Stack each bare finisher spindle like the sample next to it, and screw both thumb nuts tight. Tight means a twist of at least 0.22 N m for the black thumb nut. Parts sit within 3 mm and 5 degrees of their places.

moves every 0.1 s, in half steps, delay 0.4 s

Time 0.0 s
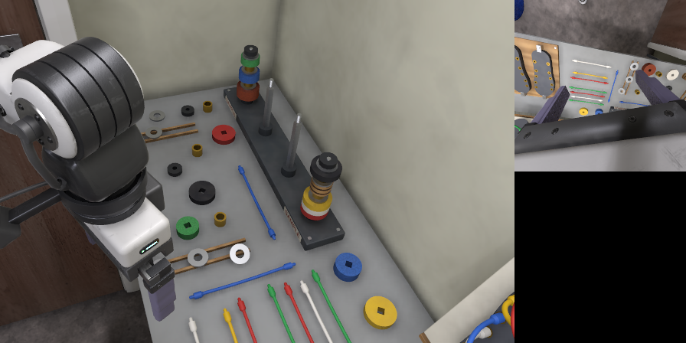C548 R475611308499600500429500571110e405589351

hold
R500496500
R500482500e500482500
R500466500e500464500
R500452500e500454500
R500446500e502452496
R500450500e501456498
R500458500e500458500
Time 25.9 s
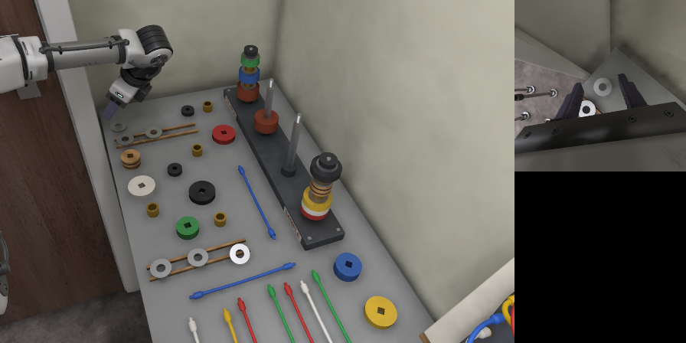C548 R429679452449585513525500597058e390613386

R496544498500506500500
R498552499500506500500
R498544499500504500500
R500530500
R500518500
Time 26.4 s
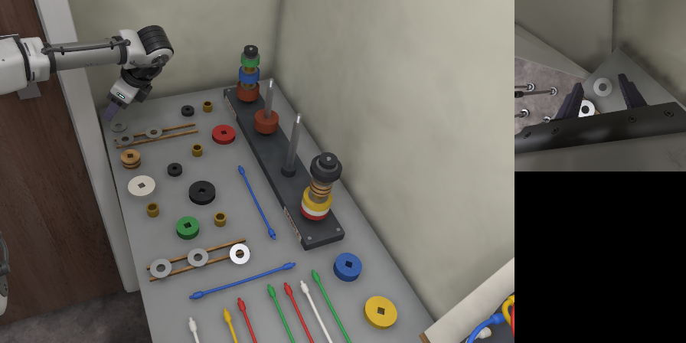C548 R429680452449585513525500597058e391614387

R500510500
R500508500
hold
hold
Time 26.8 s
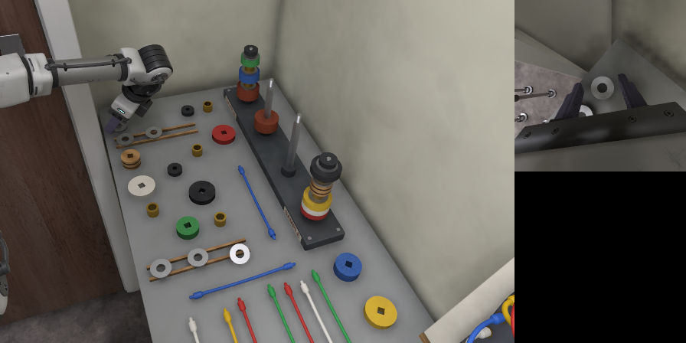C548 R428689452449585514527500596058e391619386

R500500500500502500470
hold
hold
hold
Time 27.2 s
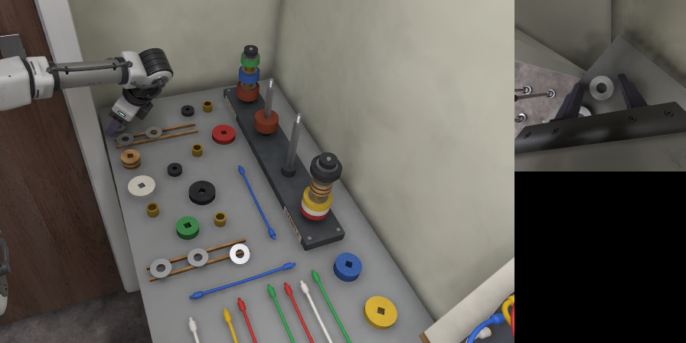C548 R428691452449585514527500596058e391620387

hold
hold
hold
hold
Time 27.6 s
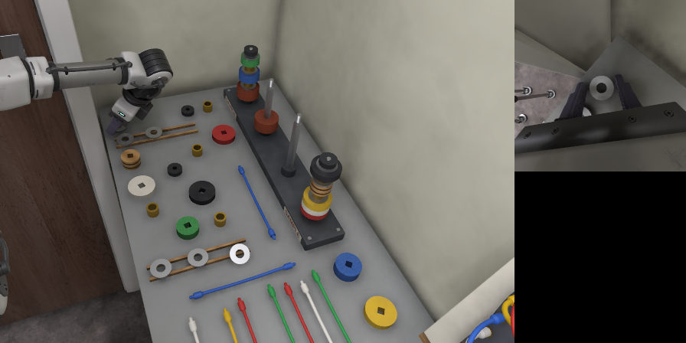C548 R428691452449585515528500596041e391620386

R505474498500506500500
R512448498500514500500e492464499
R528438497500526500500
R545444496500534500500
R558454492500538500500
R562460492500538500500
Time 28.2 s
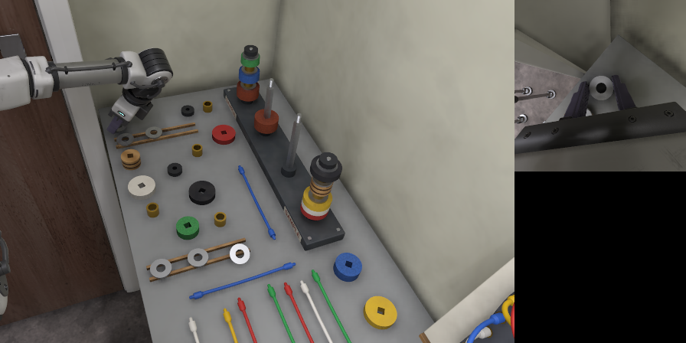C548 R429689452450585516530500595039e390619386

R565464491500538500500
R567466492500540500500e515472505
R569468491500540500500
R568470490500538500500
